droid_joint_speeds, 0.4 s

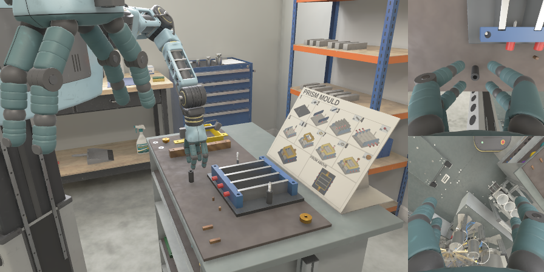R joints -43 132 60 104 -59 90 138, 426 -197 455, 0 0 -100, 0 100 0, 112, tips 19 -66 131, 19 66 131, -19 66 131, -19 -66 131. L joints 73 106 -125 130 -126 50 -8, 197 407 83, 0 0 -100, 71 -70 0, 32, tips 18 24 132, 19 -24 131, -19 -24 131, -19 24 131. Torso joints 887. Base. Camera 658 -402 539, -44 82 -37, 89 46 -3

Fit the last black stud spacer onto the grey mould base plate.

[0.01, -0.02, 0.00, 0.01, 0.00, 0.01, 0.00, 0.00, 0.000, 0.000, 0.000, 0.000, 0.000, 0.000, 0.000, 0.000, 0.000, 0.000, 0.000, 0.000, -0.14, -0.03, 0.09, 0.00, -0.03, -0.04, 0.06, 0.71, 0.000, 0.000, 0.000, 0.000, 0.000, 0.000, 0.000, 0.000, 0.000, 0.000, 0.000, 0.000, -0.001, 0.000, 0.000, 0.000]
